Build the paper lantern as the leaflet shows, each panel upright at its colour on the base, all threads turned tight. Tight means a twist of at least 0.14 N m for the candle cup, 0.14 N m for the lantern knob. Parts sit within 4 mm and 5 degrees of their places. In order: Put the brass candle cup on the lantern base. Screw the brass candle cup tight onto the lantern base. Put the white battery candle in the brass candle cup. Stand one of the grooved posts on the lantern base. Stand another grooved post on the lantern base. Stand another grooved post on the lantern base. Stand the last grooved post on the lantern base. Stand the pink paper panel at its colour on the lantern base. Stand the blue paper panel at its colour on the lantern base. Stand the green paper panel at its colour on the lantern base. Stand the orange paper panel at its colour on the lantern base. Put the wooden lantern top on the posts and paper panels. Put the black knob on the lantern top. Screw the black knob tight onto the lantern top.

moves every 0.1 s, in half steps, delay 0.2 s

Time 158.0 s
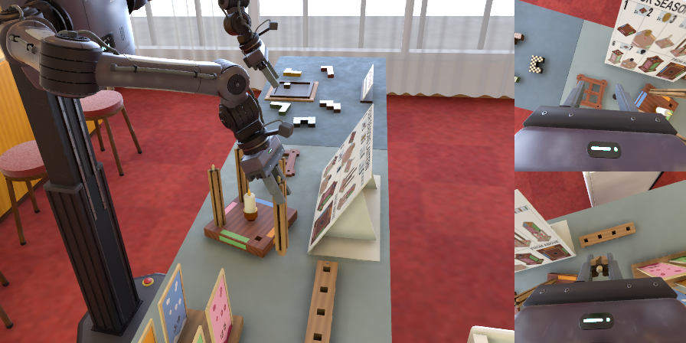C533 R501656466539590483461500408024e414567441 L503645605550587498497500400057e437571672

R458524592500514502500e551514547
R459540588500512500500
R463552579500510500500
R471556558500506500500
R482554537
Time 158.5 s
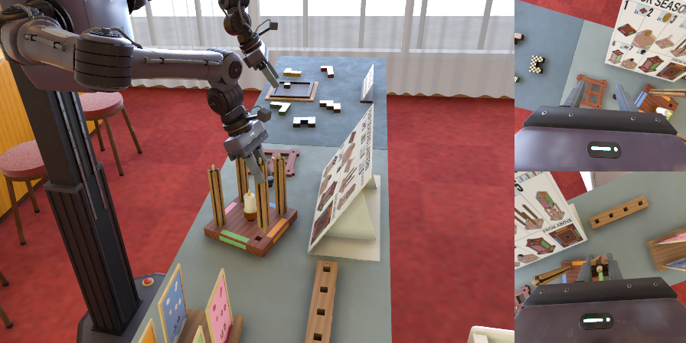C533 R490662493537591479450500413024e425570451 L503645605550587498497500400057e437571672

R490540519
R493522506502500500500
R496508499
hold
hold
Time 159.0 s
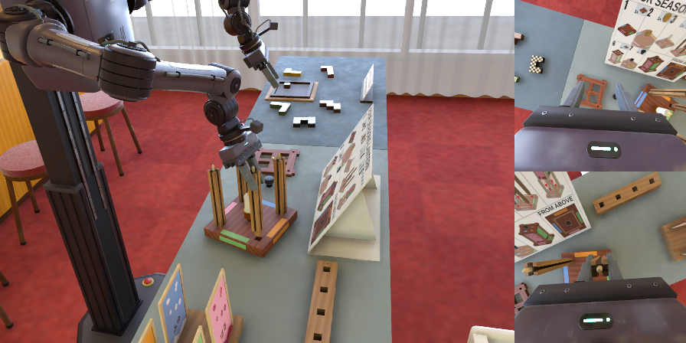C533 R486674503536591478448500415024e430578459 L503646605550587498497500400057e437571672

hold
hold
hold
R501498498
hold
R500498498
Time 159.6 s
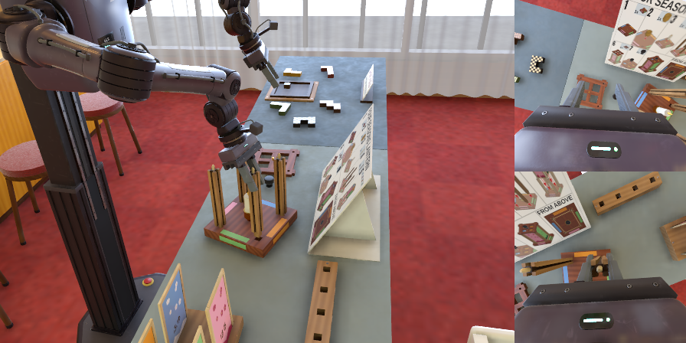C533 R486675502536591478448500415024e430578459 L503646605550587498497500400057e437571672

hold
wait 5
R498500499
R496502499
R496502499500502500500
R495502497
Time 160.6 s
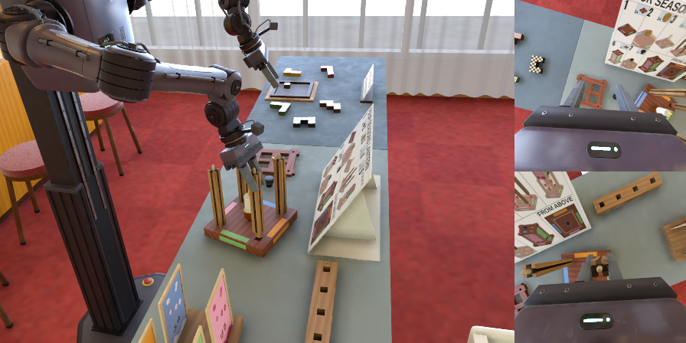C533 R487675502536591478448500415024e430578459 L503646605550587498497500400057e437571672

R495508497
R496514499
R498516499
R498516499
R498518499
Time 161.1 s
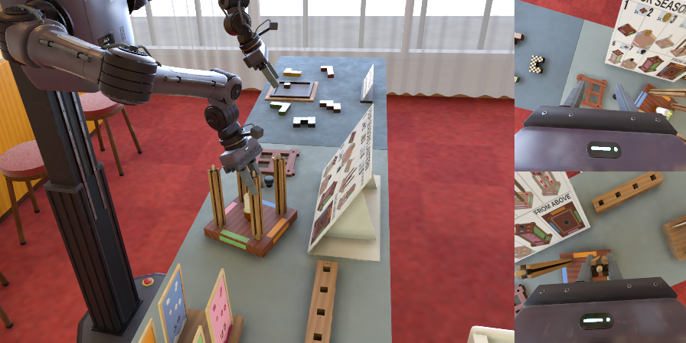C533 R486678502536591478447500415024e430579459 L503646605550587498497500400057e437571672

R498516499
R497508497
hold
R498498499
hold
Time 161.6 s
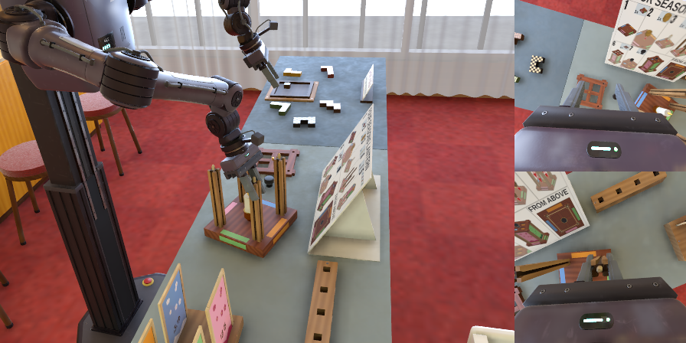C533 R487682502536591478447500415024e430582460 L503646605550587498497500400057e437571672

R498498499500500500522
hold
hold
hold
hold
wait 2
